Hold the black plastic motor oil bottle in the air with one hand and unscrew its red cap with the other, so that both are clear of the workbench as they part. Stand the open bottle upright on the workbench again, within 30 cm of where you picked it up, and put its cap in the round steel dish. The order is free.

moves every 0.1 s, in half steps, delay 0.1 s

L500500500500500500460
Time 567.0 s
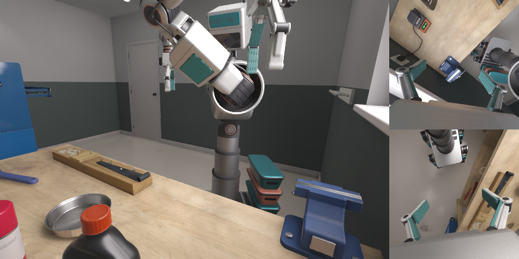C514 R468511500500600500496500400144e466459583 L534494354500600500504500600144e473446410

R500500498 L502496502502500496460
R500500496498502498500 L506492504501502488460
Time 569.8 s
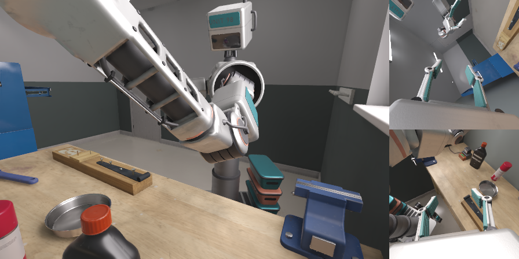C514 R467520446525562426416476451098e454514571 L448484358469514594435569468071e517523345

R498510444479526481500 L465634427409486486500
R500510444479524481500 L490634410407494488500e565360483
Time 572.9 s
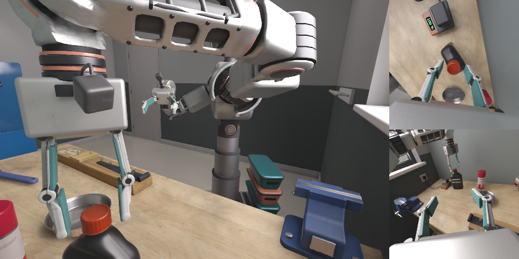C514 R466525429502526403400500497098e464547567 L465543306500600500410500456038e540484344

L500500500500500500490
L500500500500500500490
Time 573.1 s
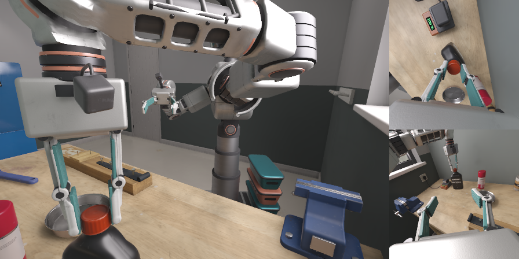C514 R466525429502526403400500497098e464547567 L465543306500600500410500456037e541484344

L500500500500500500490
hold
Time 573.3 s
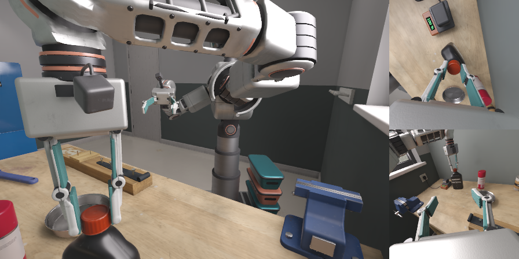C514 R466525429502526403400500497098e464547567 L465543306500600500410500456037e541484344

hold
hold
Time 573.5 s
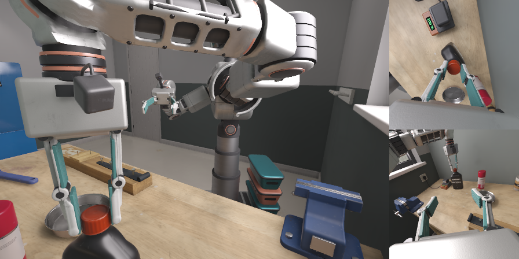C514 R466525429502526403400500497098e464547567 L465543306500600500410500456036e541484344

hold
L500494500
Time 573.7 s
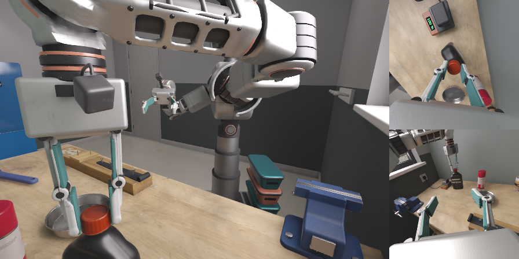C514 R466525429502526403400500497098e464547567 L465543306500600500410500456036e541484344

L500486500
L500462500
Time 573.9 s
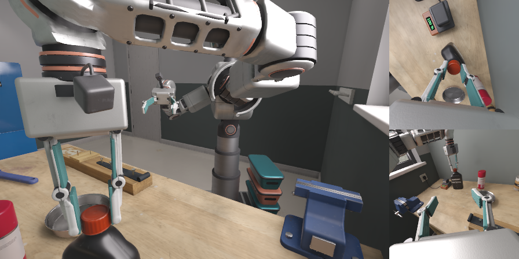C514 R466525429502526403400500497098e464547567 L465543306500600500410500456036e541484344

L500434500
L500404506500502500500
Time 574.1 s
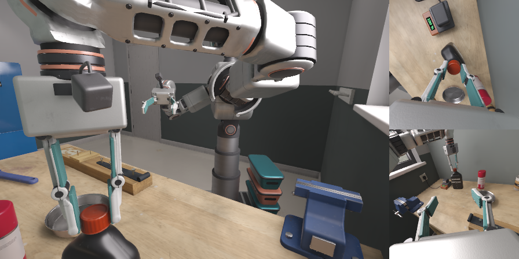C514 R466525429502526403400500497098e464547567 L465542306500600500410500456036e540483344

L501386514500506500500
L500390536500516502500e501444518
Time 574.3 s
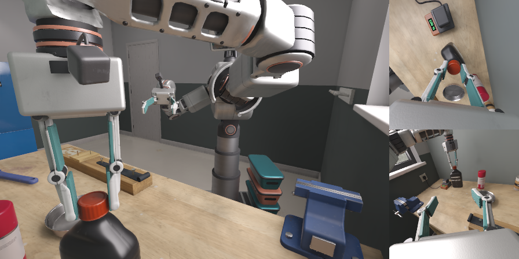C514 R466525429502526403400500498098e464547567 L465533306500600500410500457036e539477346

L501406562500526502500
R500498502 L500436590500534502500
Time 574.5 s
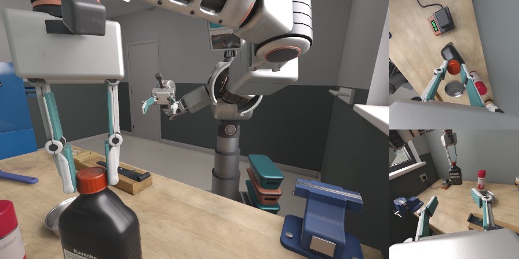C514 R466525429502526403400500497098e464547567 L465524309500600500408500461036e540473347

L501460610502540500500
L501480622502542500500e536490506
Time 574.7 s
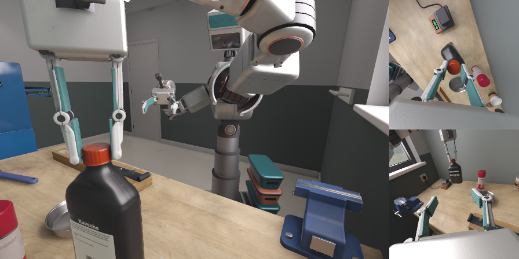C514 R466525429502526403400500497098e464547567 L465520314500600499405499468036e541472348

L502490628502542500500e532500503
R502498500500502500500 L504494628502542500500
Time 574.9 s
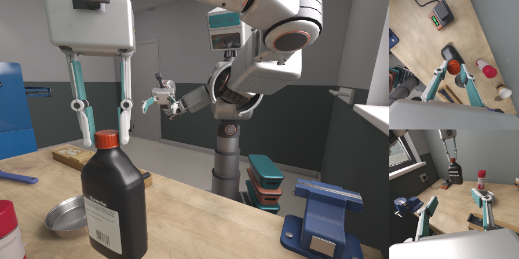C514 R466525429502526403400500497098e464547567 L465518327500600499402500482036e546471348

L504496628502544500500
R502498502 L502496630502544500500
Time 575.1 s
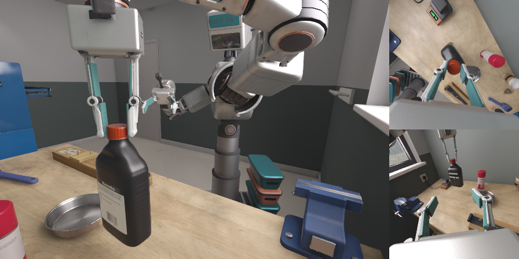C514 R466525429502526403400500498098e464547567 L465518334500600499400499491036e547471348

L502496630502544500500e498504498
L502496630502544500500e490510494
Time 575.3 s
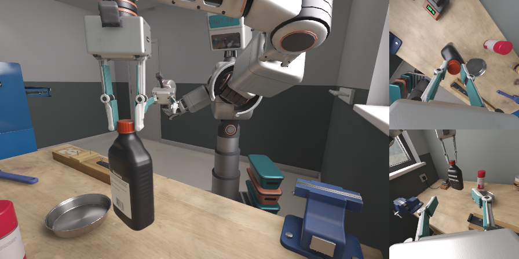C514 R466525429502526403400500498098e464547567 L466518348500600499400500507036e548471349

L502496630502544500500
R500498500 L500496630502544500500
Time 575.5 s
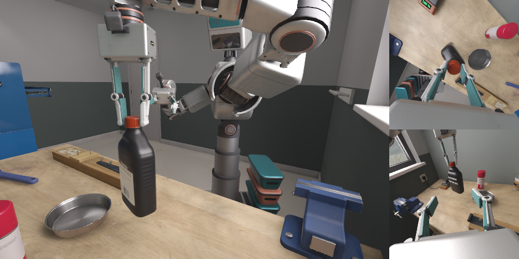C514 R466525429502526403400500498098e464547567 L466518358500600499402500520036e547472348

L500496630502542500500
L500496630504542500500e454504496
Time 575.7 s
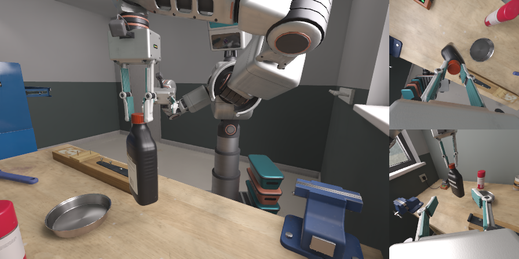C514 R466525429502526403400500498098e464547567 L466518369500600498405500532036e544471348

L502496628504542500500
L502496628504544500500
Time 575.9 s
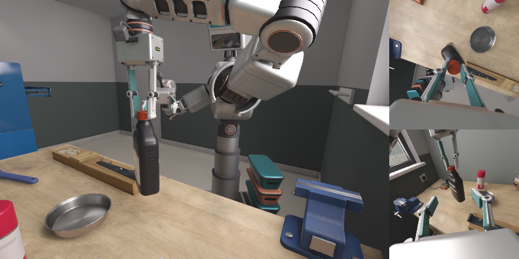C514 R466525429502526403400500498098e464547567 L466518379500600499410501543036e540471348

R500498502 L500496624504544500500
L499496614504542500500
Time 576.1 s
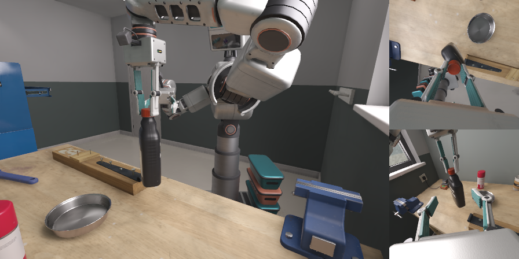C514 R466525429502526403400500498098e464547567 L466518389500600499416501554036e536469349

L500496598504536500500
L499496570504528500500
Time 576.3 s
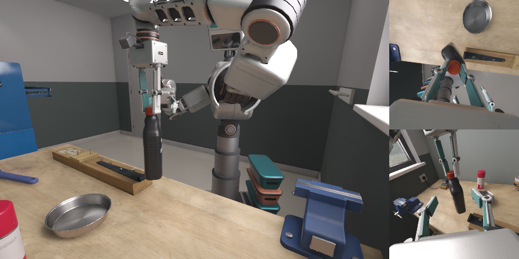C514 R466524429501526403400500498098e464547567 L466518399500600499423501563036e533465351

L500496542502518500500
L499496520
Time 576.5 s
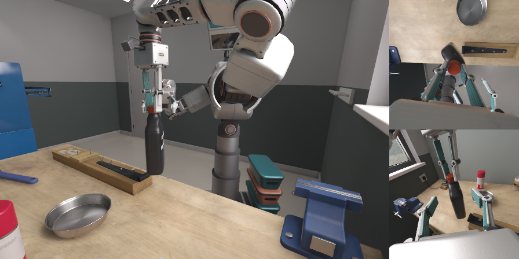C514 R466524429502526403400500498098e464547567 L466518404500600499427501568036e531463352

L498496508
hold
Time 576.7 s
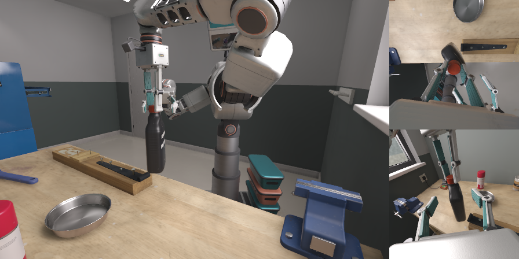C514 R466524429502526403400500498098e464547567 L466518406500600499429501571036e530462352

hold
hold
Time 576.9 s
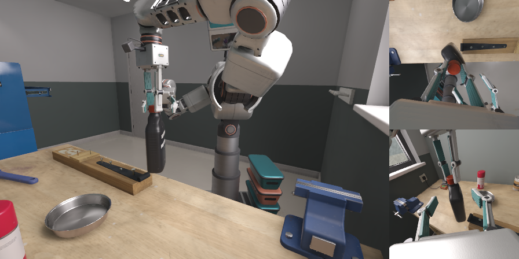C514 R466524429502526403400500498098e464547567 L466518406500600500430500571036e530462352

hold
Re485474513
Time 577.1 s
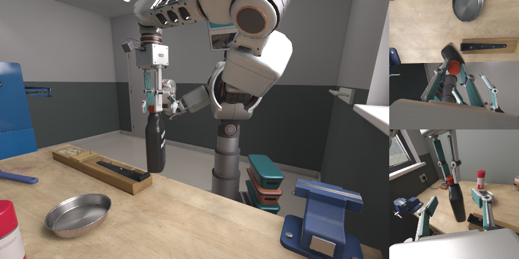C514 R466524429502526403400500498098e464547567 L466518406500600500430500571036e530462352

R502500500e473448523
Re465426532
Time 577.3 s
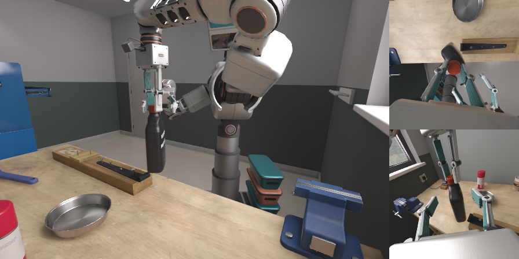C514 R466524429501526403400500498098e462544568 L466518406500600500430500571036e530462352

Re465416532
Re467412529
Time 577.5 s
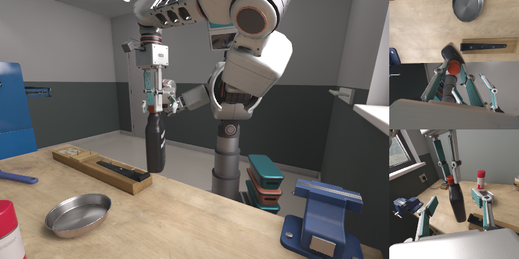C514 R466524429501526403400500499098e459537571 L466518406500600500430500571036e530462352

Re471410525
Re477412519
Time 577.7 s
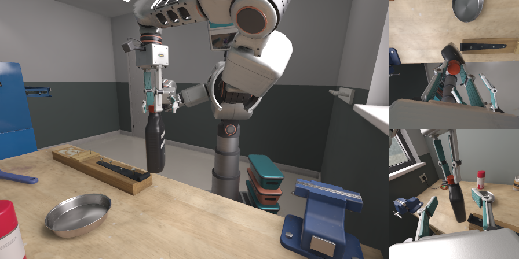C514 R466524429501526403400500499098e456530573 L466518406500600500430500571036e530462352

R500504496e484432509
R499512488
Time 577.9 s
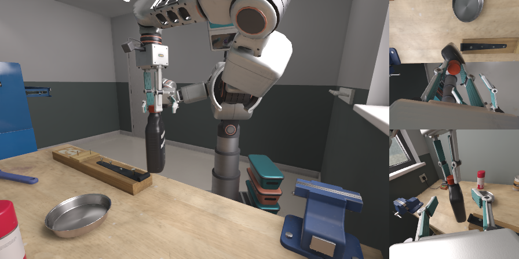C514 R466524429501526403400500499098e455526574 L466518406500600500430500571036e530462352

R500532466
R501554440
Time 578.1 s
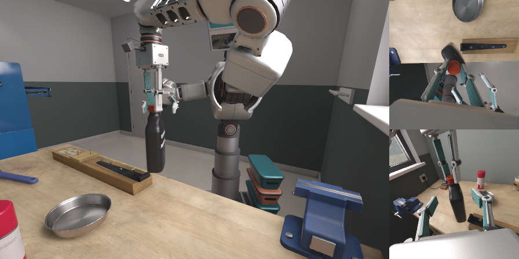C514 R466525428501526403400500498098e455522574 L466518406500600500430500571036e530462352

R504574420
R504582410
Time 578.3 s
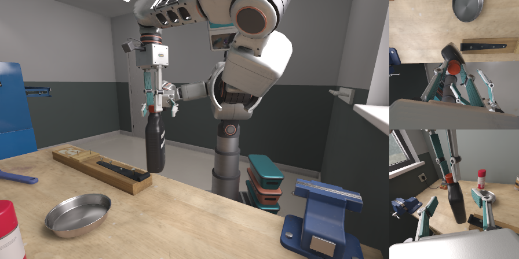C514 R466529424502526403400500498098e455524570 L466518406500600500430501571036e530462352

R504576416500500500500
R503564430
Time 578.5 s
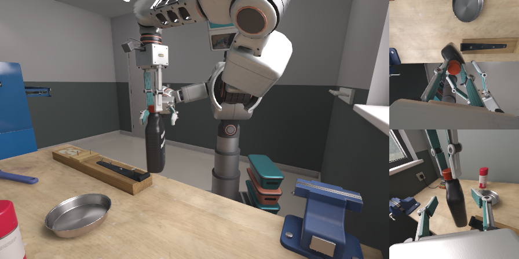C514 R466535417502526403400500498098e457528563 L466518406500600500430501571036e530462352

R502544450e516516453
R501528470
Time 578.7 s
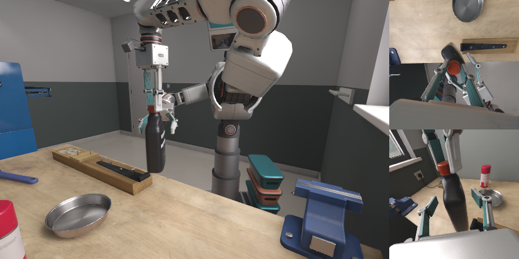C514 R466541410502526403400500498098e459531557 L466518406500600500430501571036e530462352

hold
hold
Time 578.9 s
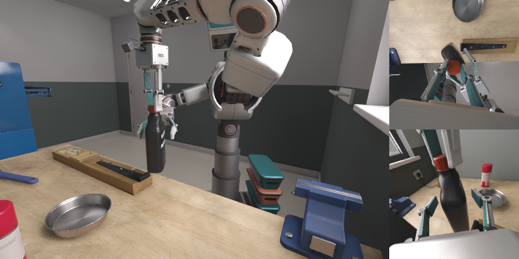C514 R466544407502526403400500498098e460532554 L466518406500600500430500571036e530462352

R500502500
R500500500500500500460
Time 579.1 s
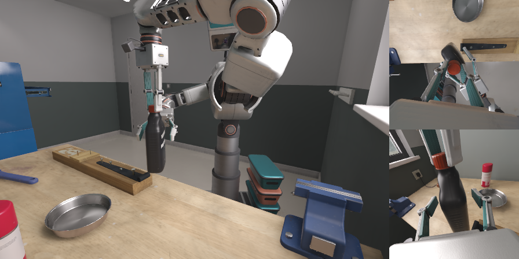C514 R466545407502526403400500498098e460532554 L466518406500600500430500571036e530462352

R500500500500500500460
R500500500500500500460
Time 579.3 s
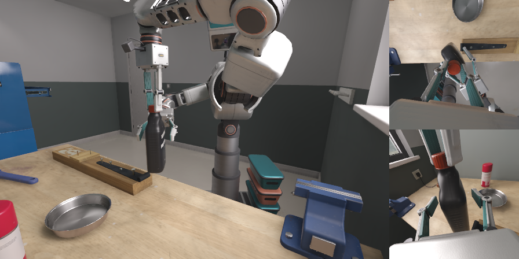C514 R466545406502526403400500498098e460532554 L466518406500600500430500571036e530462352

R500500500500500500460
R502500500500500500460
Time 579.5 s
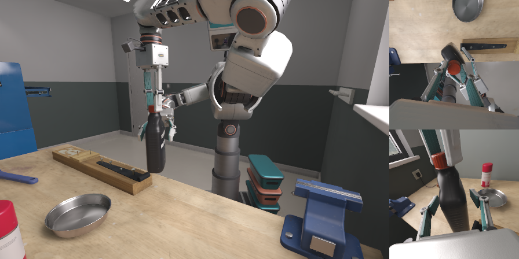C514 R466545406502526403400500498078e460532554 L466518406500600500430500571036e530462352

R502500500500500500460
R502500502500500500460
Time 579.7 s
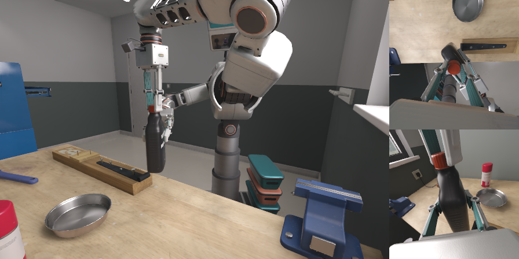C514 R466545406502526403400500498055e460532554 L466518406500600500430500571036e530462352

R500500502500500500490
R500498502500500500490
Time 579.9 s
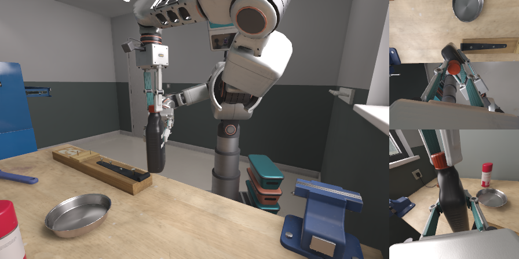C514 R466545406502526403400500498053e460532554 L466518406501600500430501571036e530462352

R500498500500500500490
hold
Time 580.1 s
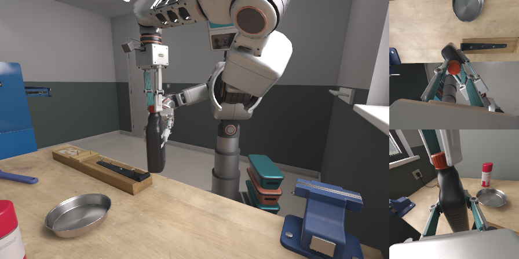C514 R466545406502526404400500498053e460532554 L466518406501600500430501571036e530462352

hold
hold
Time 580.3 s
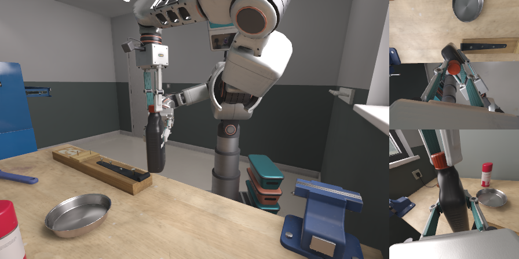C514 R466545406502526404400500498053e460532554 L466518406500600500430500571036e530462352

hold
L500496502500488500500
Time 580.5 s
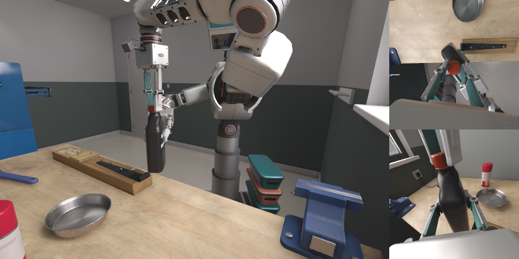C514 R466545406502526403400500498053e460532554 L466518406500600500430500571036e530462352

L500496502500470500500e498508494
L500496502500434502500
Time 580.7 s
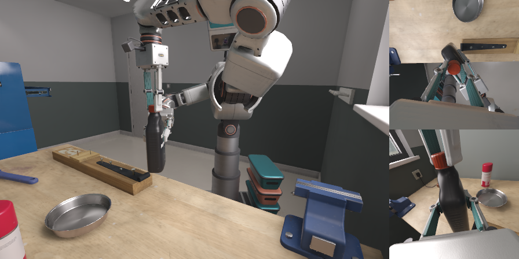C514 R466545406502526403400500498053e460532554 L466518406500600500429501570036e530462352

L500496500502402502500
L500496500502376502500
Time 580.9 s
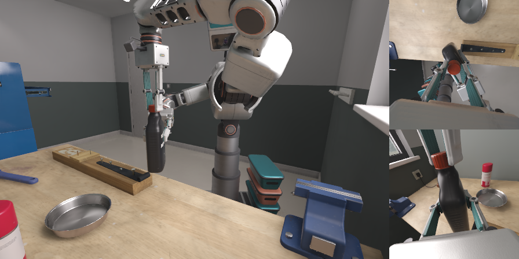C514 R466545407502526403400500498053e460532554 L466518406500600499420501560036e530463352

R502500500 L500496500502366502500
L500496502500360502500e498508496
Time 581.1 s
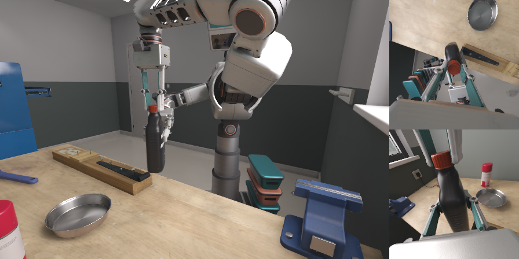C514 R466545406502526404400500498053e460532554 L466518406500600500405501530036e530463352

L498494502500360502500
L498494502500358502500
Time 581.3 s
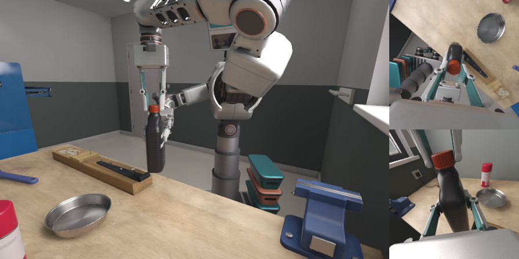C514 R466545407502526403400500498053e460532554 L466518406501600500400501492036e530463352

L498494500500358502500
L498494500500358502500
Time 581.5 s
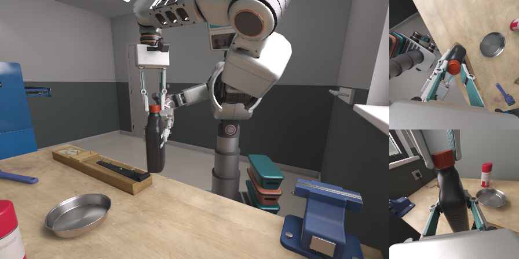C514 R466545407502526403400500498053e460533554 L466518406501600500411501453036e529464352

L498494500498358502500e500506496
L498494500498358502500
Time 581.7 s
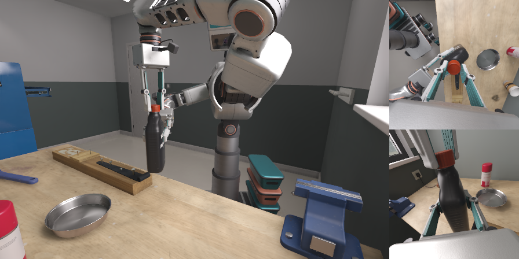C514 R466545407502526403400500498053e460533554 L467518406502600500437501422036e529464352

L498494500498358502500
L498494500498358502500
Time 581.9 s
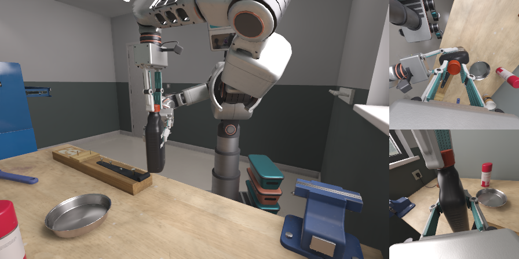C514 R466545406502526403400501498053e460532554 L467518406502600501482501402036e529465351

L498494500496358502500e498504498
L498494498496358502500
